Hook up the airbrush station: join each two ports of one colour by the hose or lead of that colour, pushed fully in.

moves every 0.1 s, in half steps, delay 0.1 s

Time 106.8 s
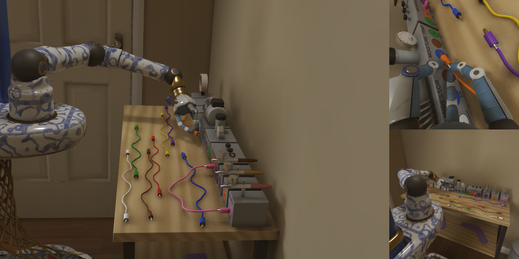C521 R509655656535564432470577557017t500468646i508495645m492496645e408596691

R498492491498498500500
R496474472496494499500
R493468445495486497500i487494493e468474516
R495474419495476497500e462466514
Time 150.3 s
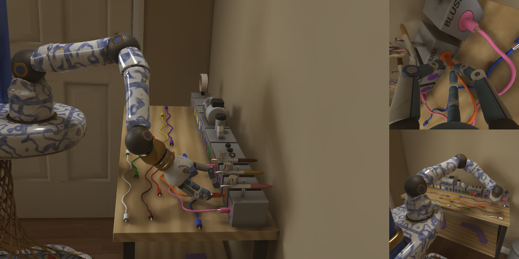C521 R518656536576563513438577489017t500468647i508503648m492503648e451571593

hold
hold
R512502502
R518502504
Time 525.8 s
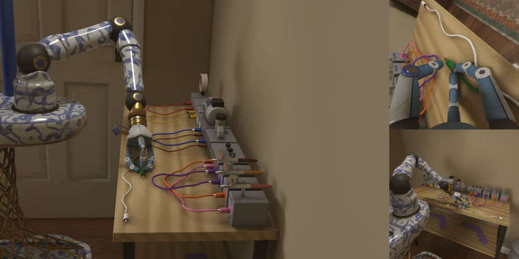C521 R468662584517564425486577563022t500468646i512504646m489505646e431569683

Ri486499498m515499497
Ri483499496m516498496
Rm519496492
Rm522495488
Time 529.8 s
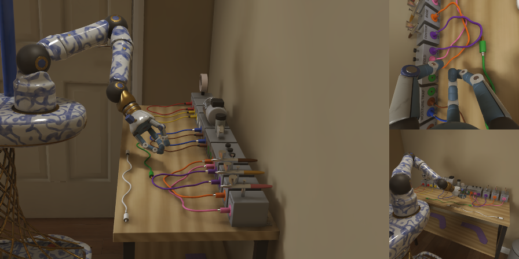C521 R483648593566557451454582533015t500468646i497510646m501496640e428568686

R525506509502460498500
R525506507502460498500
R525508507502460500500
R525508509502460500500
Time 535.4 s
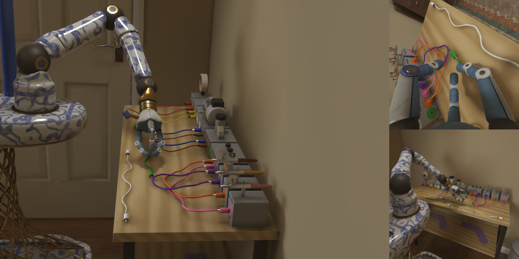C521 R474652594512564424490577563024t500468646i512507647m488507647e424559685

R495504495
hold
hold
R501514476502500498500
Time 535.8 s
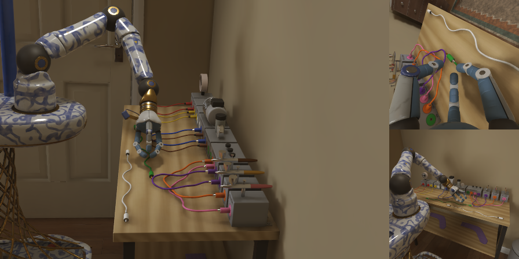C521 R472652593508564423493577563024t500468646i512507647m488507647e425559684

R503528458
R503538456
R501540465
R501534478
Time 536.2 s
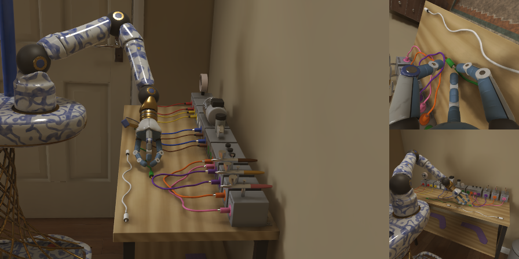C521 R473658586508564424493577564024t500468646i512507647m488507647e430563680

R501524488
R499516494
hold
Ri500503500
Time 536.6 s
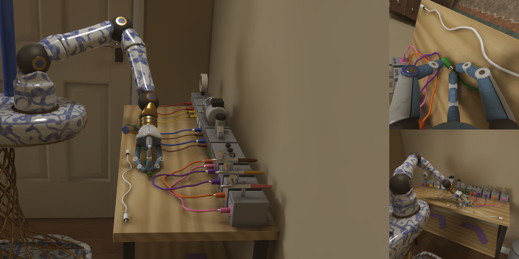C521 R473662584508564424494577564020t500468646i512504646m490502644e433568679

Ri500506501
Ri494501500m506500500
Ri485498497
Ri484499497
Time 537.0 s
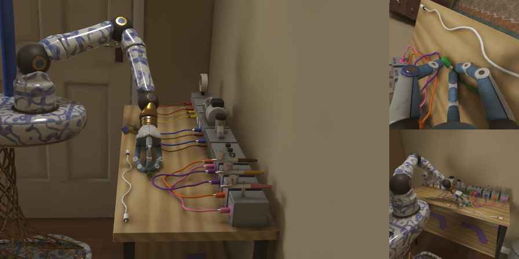C521 R473662584508564424493577564017t500468646i509504646m493501644e433568679

Ri483498494
Ri483497491
Ri492498494
Ri498499497
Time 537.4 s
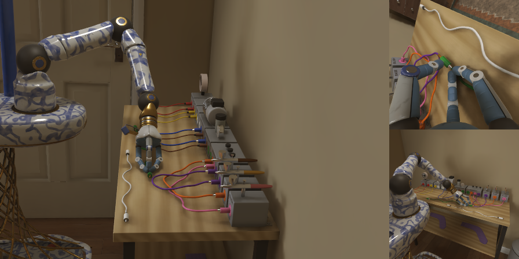C521 R473662584508564424494577564013t500468646i502502646m492499645e433568679

Ri500500498
Ri500500499m504503499
R497502497
hold
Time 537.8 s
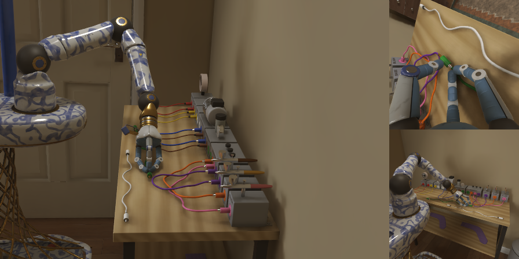C521 R473663584508564424494577564014t500468646i506503645m493499645e433568679

Ri498500499
hold
hold
Ri498499499
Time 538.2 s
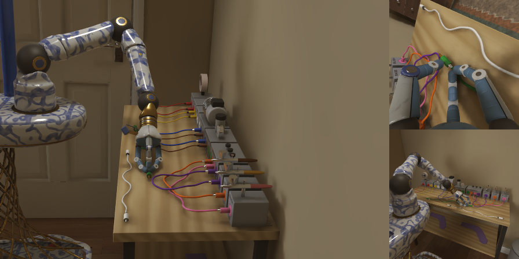C521 R473662584508564424493577564014t500468646i506503645m494499644e433568679

Ri506504501m494507502
hold
Ri506504501
Ri508506502
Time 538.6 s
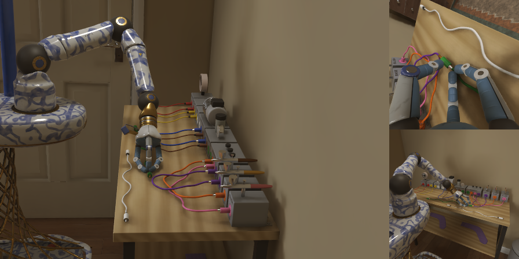C521 R473662584508564424493577564018t500468646i509504645m491501644e433568679

Ri510508503
Ri511509505
Ri510511506
Ri507511505m498505502
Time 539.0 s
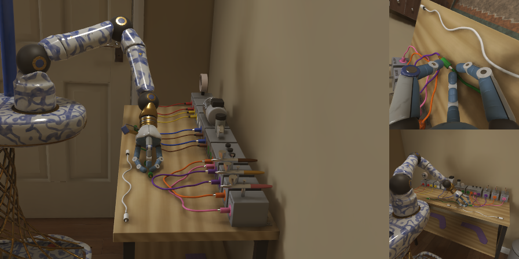C521 R473662584508564424493577564022t500468646i513506646m490502644e433568679

Ri505511505
Ri503512505
Ri502513504
Ri502514503
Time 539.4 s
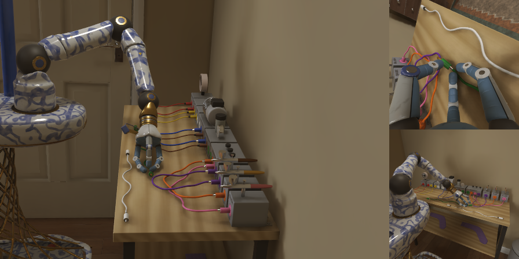C521 R473662584508564424493577564022t500468646i512506647m489503645e433567679

hold
Ri502515501
hold
Ri503516500
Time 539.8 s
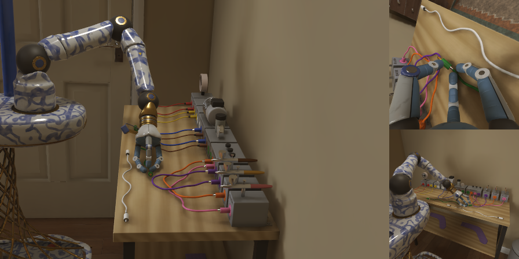C521 R473662584508564424493577564022t500468646i511506647m489504645e433567679

Ri503516501
R501506494
R501492484500496500500i503515504
R504482472500490500500i501511504
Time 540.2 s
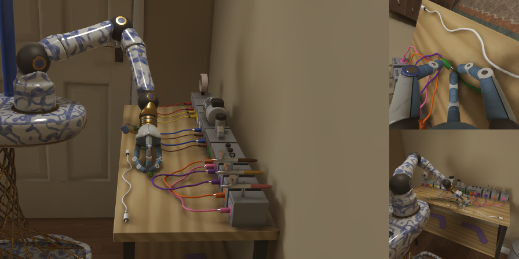C521 R473661584508564424493577564024t500468646i512510645m490505645e433567679

R503484466500488498500i499502503
R502492470500490498500i499490502
R499506484500492500500i499488499
R497514493i499492497
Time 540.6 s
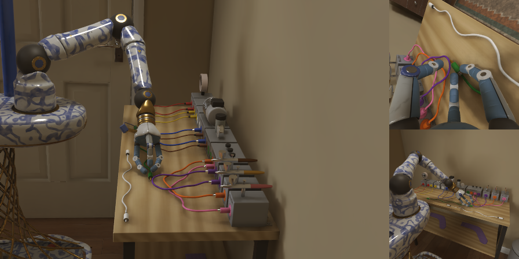C521 R474658578514564425488577563026t500468646i513512650m488507646e434565676

R488512497500504500500
R480506498500512500500
R476504497500514500500m500501501
R478502499500512500500m500502501
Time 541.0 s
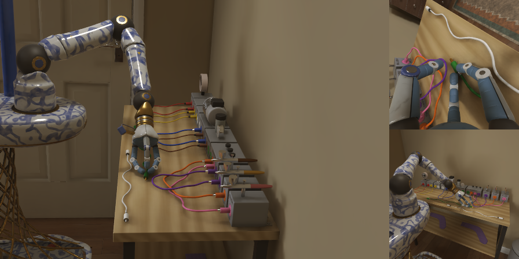C521 R471660578511564424491577563023t500468646i512507647m488506646e434566676

R484500507500508500500
R491498512m501500500
R497502516
R499510516
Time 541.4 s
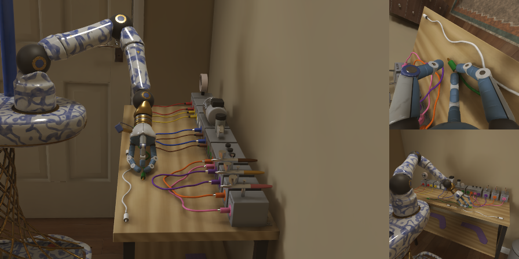C521 R469659580507564423494577564024t500468646i512507646m488508647e433566678

R497514514
R496514507
R498512502m499501500
R500512500
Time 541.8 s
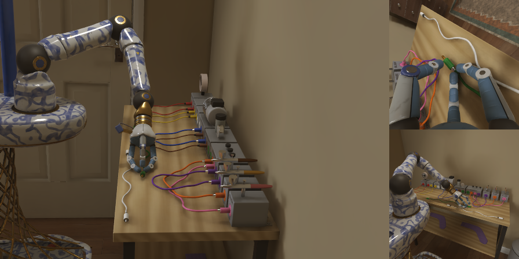C521 R468662583507564423494577564022t500468646i512507646m489505646e432567680

hold
Ri501502501
Ri501505501
Ri501507502
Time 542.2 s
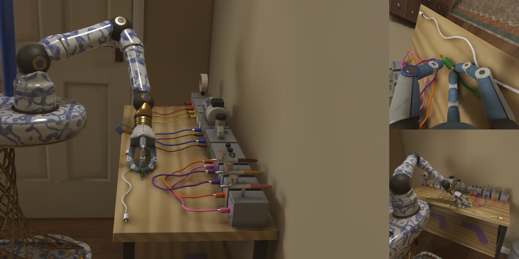C521 R468662584507564423494577564021t500468646i512505646m490503645e432568680

Ri494501501m507499499
Ri487498498
hold
Rm503501499
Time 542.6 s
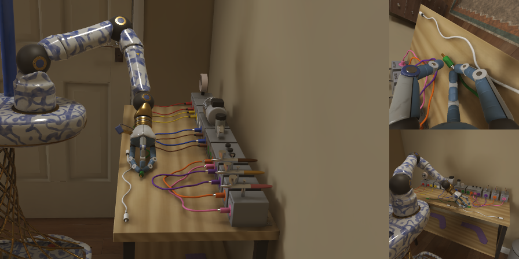C521 R468662584507564423494577564016t500468646i508503647m493501645e432568680

Ri490500497
Ri490499497
Ri490499497
Ri490499497
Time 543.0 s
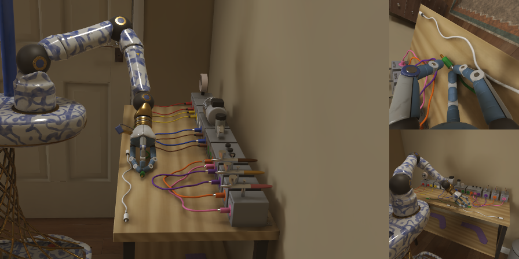C521 R468662584507564423494577564015t500468646i505503648m491500645e432568680

Ri490499497
Ri490499496
Ri490499496
Ri489499496
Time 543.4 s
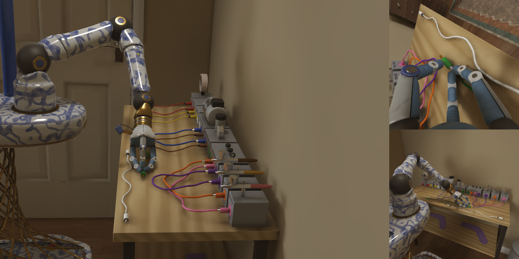C521 R468662584507564423494577564015t500468646i503502648m490500646e432568680

hold
Ri489499496
hold
Ri489499496
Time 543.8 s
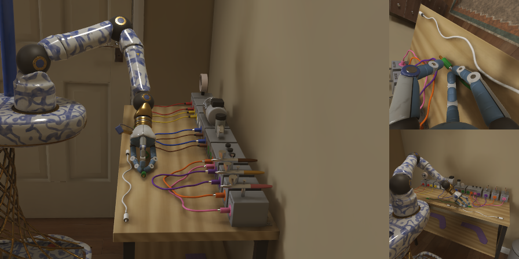C521 R468662584507564423494577564015t500468646i502502648m488500646e432568680

hold
Ri489499496
hold
Ri489499496
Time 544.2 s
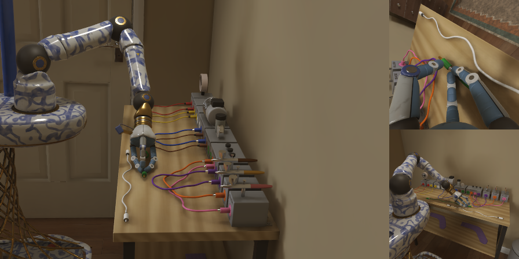C521 R468662584507564423494577564015t500468646i500501649m487500647e432568680

hold
Ri489499495
R499502496
R499486496i489499495
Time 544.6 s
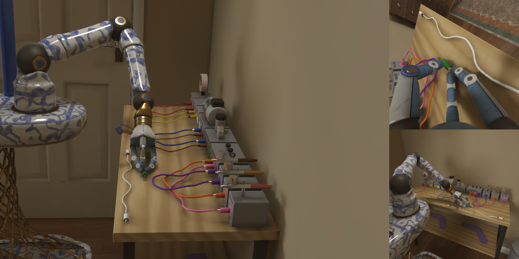C521 R468662584507564423494577564016t500468646i499501649m486500647e432568680

R499470496
R499466496e475476519
R499470496e477484520
R499484496e481492521
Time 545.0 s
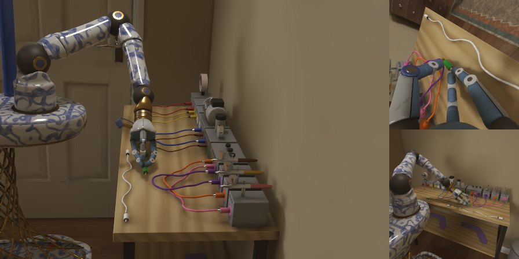C521 R468656584507564424494577564017t500468646i498503649m486501648e430563680

Re485502521
hold
hold
R508488502500496500500
R519474506498488500500
